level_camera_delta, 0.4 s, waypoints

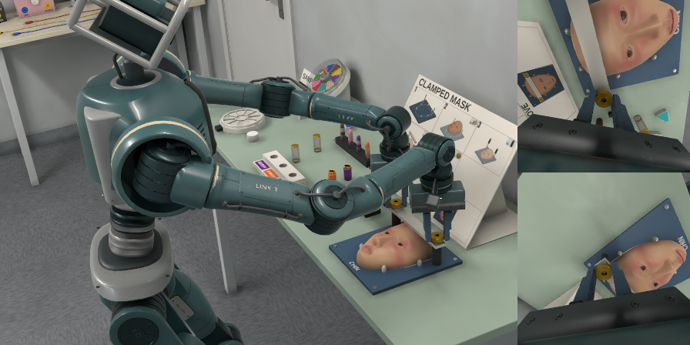R 293 936 1382, 2 100 -1, -100 2 5, 28. L 229 940 1542, 0 100 1, -100 0 9, 28. Base. Camera 1024, -5 47 88, 99 11 0

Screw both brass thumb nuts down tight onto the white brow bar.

R499500501501528500472 L500500500500527500472 B500500500
